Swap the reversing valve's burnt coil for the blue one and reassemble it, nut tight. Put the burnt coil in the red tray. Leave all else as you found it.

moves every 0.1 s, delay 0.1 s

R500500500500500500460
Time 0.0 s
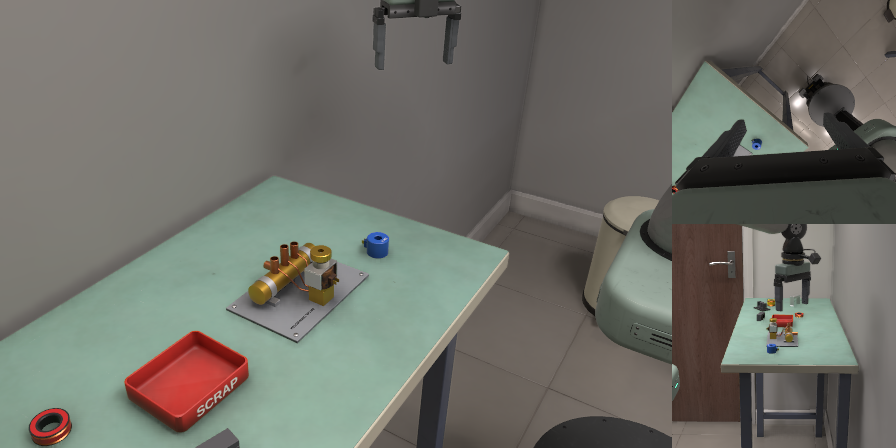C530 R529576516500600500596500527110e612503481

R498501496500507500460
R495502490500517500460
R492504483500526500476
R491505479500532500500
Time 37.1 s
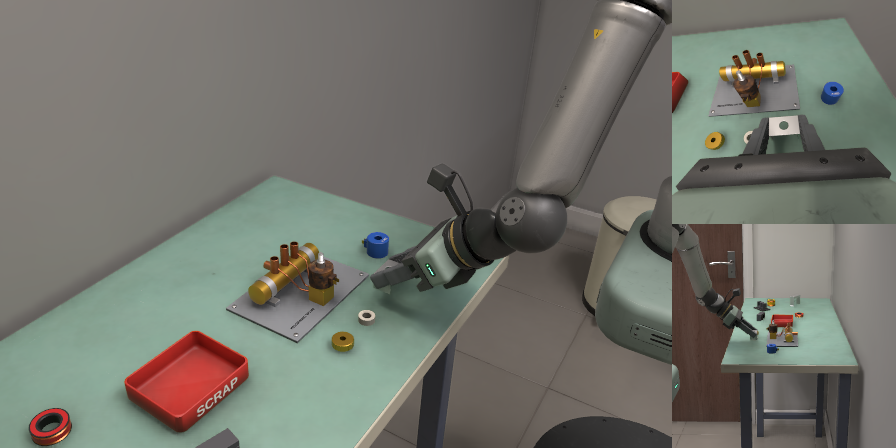C530 R514625433435563543555500584040e593515443

R500508500
hold
R500502500
hold
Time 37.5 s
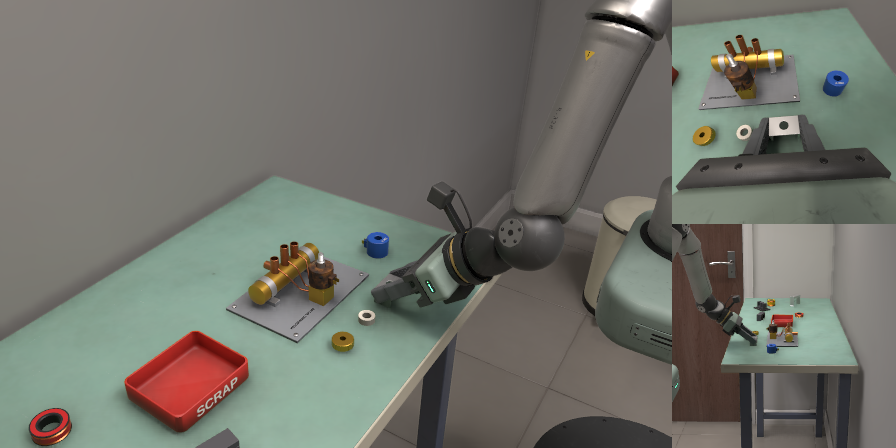C530 R515629433435563543555500584040e591517441

hold
R500502500500500499514
hold
hold
hold
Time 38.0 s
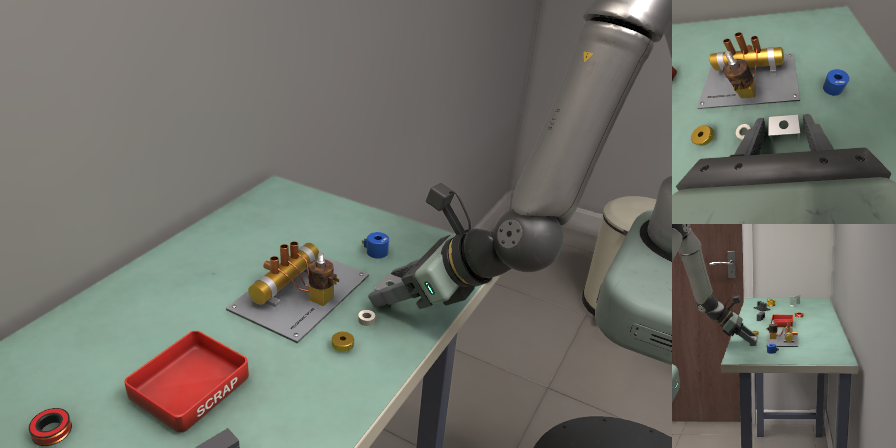C530 R515629433435563543555499584054e591517441

R500493500
R500483500
R498472499499500500497
R492462496498500499500
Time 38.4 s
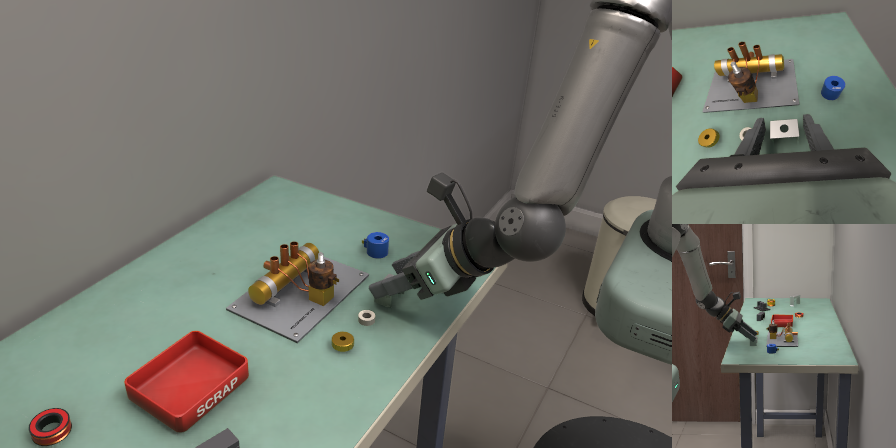C530 R515624433435563543555500584054e593515442

R481465492497500496500
R468477487496500493500
R461493487495500492500
R463507495496500494500
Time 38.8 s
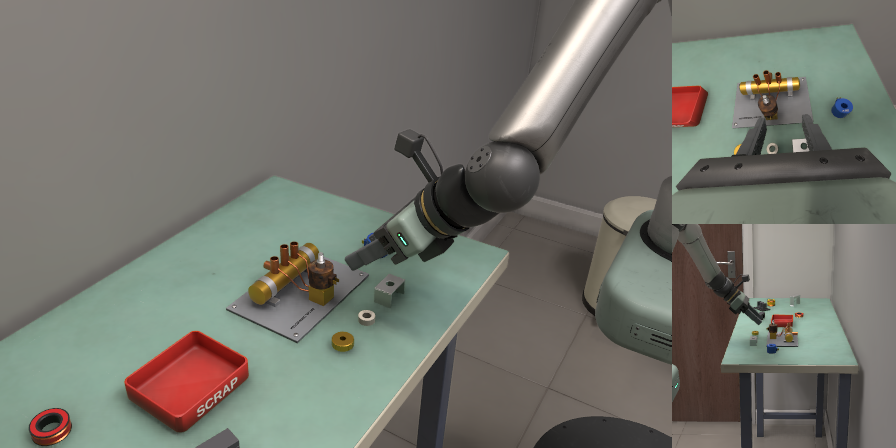C530 R504612429440570539555500583051e596512447

R471515502497500496500
R481517506
R488515506
R491512506
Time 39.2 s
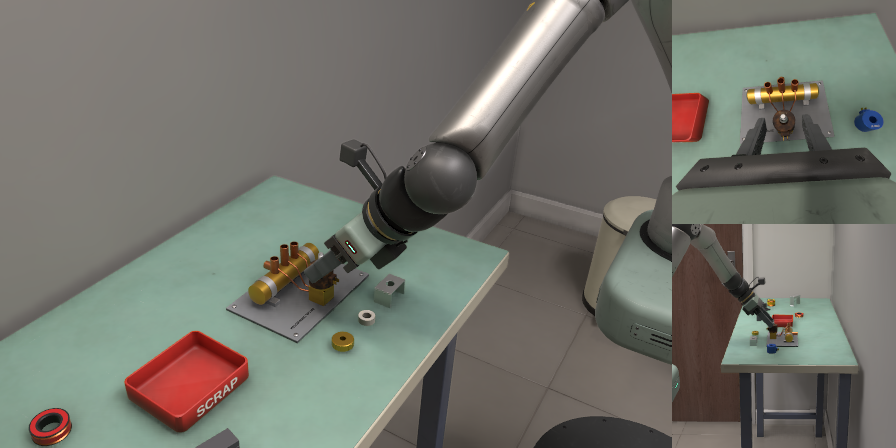C530 R493618430445575537555500583051e586518448

R494508504
R497503502
hold
hold
